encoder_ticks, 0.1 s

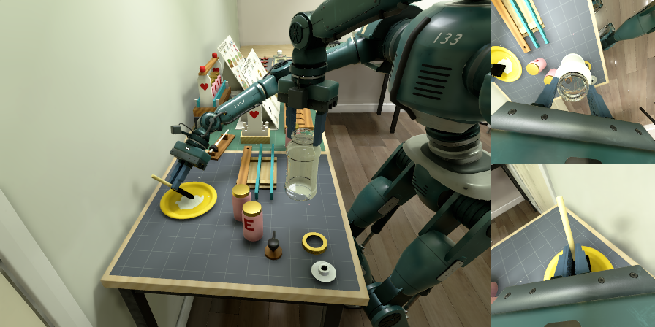R joints 67 23 -81 48 -72 26 138, 711 -108 836, 59 56 -59, 70 -72 2, 9. L joints 132 17 -122 108 -54 66 111, 388 48 1026, 0 0 -100, -64 77 0, 54. Torso joints 379. Base. Camera 586 569 1316, -11 -83 -54, -99 16 -5
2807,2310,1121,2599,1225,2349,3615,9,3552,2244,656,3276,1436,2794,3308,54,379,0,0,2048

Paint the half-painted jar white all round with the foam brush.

2800,2305,1126,2590,1229,2348,3603,0,3553,2245,657,3276,1437,2795,3308,44,379,0,0,2048
